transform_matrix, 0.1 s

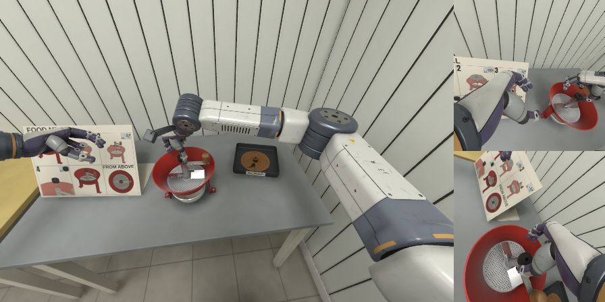R 574 109 1002, 0 0 -100, 78 62 0, 66, tips 13 4 124, 24 85 125, 7 85 125, -10 40 66, -21 40 59. L 540 329 1075, 4 -73 -69, -100 -8 3, 55, tips 15 -12 124, 23 -82 125, 6 -82 126, -10 -40 66, -21 -39 60. Base. Camera 133 -12 1397, 74 -9 -67, -13 -99 0
right matrix: -0.620 0.784 -0.001 0.574 0.784 0.620 -0.002 0.109 -0.001 -0.002 -1.000 1.002; gripper: 0.066; thumb: 0.013 0.004 0.124; index: 0.024 0.085 0.125; middle: 0.007 0.085 0.125; ring: -0.010 0.040 0.066; little: -0.021 0.040 0.059
left matrix: 0.077 -0.996 0.036 0.540 -0.682 -0.079 -0.727 0.329 0.727 0.031 -0.686 1.075; gripper: 0.055; thumb: 0.015 -0.012 0.124; index: 0.023 -0.082 0.125; middle: 0.006 -0.082 0.126; ring: -0.010 -0.040 0.066; little: -0.021 -0.039 0.060
base: 0.000 0.000 0.000

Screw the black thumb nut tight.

right matrix: -0.621 0.784 0.001 0.584 0.784 0.621 -0.002 0.130 -0.002 0.000 -1.000 1.002; gripper: 0.062; thumb: 0.015 0.008 0.124; index: 0.024 0.086 0.125
left matrix: 0.077 -0.996 0.036 0.540 -0.681 -0.079 -0.728 0.330 0.728 0.031 -0.685 1.075
